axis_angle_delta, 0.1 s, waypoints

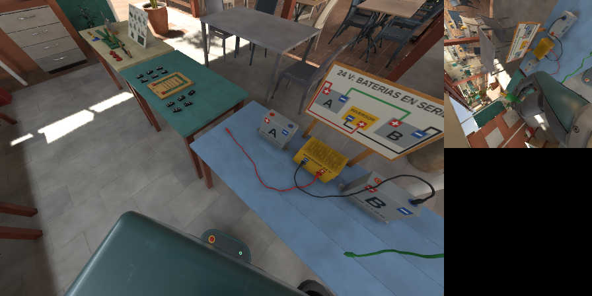R 329 -430 1549, 56 81 17, 50 -16 -85, 8, tips 15 34 124, 24 58 125, 6 56 125, -10 43 56, -22 42 51. Base. Head 22 57. Camera 116 20 1522, 51 21 -83, 38 -93 0

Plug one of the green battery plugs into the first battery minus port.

position: 0.1 0.0 0.1; rotation: 0.66 -0.16 0.73 0.2; gripper: 0.0; thumb: 0.3 2.2 -0.9; index: -0.2 -1.0 -0.4; middle: -0.1 -1.1 -0.6; ring: 0.0 0.0 0.0; little: 0.0 -0.1 0.1
base: 0.1 0.1 0.0
